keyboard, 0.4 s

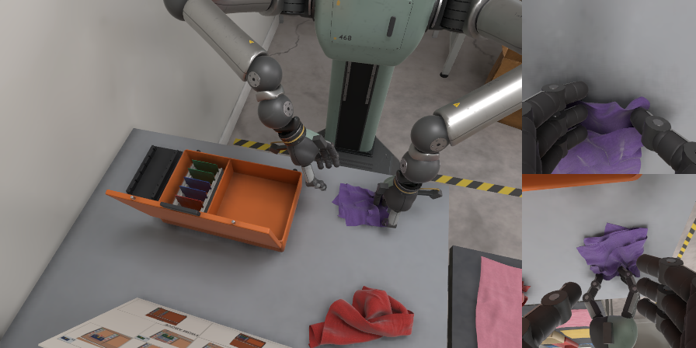R 95 760 499, 48 86 -15, 30 0 95, 50, tips 0 -35 145, 23 33 147, 0 33 147, -23 33 147. L 260 877 446, -9 99 5, -16 3 -99, 38, tips 0 29 145, 23 -27 146, 0 -27 147, -23 -27 146. Base. Camera 896, -7 83 55, 100 9 0

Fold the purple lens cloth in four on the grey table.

L> f1 x15 thumb 0 -12 -3 index 0 6 -1 middle 0 6 -1 ring 0 6 -1
